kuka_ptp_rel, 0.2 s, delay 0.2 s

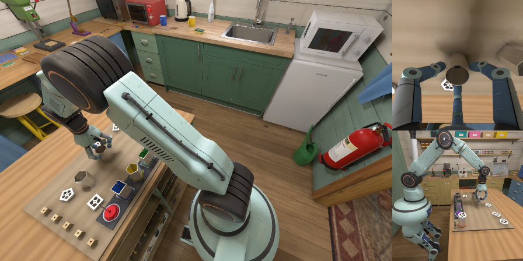R joints 1 35 89 0 50 -61, 543 -15 76, 0 0 -100, 51 86 0, 52, tips 0 -35 146, 29 17 146, -29 17 146. Torso joints 285. Base. Camera 2 141 669, 24 -57 -78, -92 -39 0

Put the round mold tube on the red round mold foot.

PTP_REL {A1 0.05, A2 0.00, A3 -0.01, A4 0.01, A5 0.00, A6 -0.06}
GRIP(46.4)
SET_thumb({thumb_x 0.0, thumb_y 4.7, thumb_z 0.2})
SET_index({index_x -4.4, index_y -2.4, index_z -0.1})
SET_middle({middle_x 5.6, middle_y -3.3, middle_z -0.1})
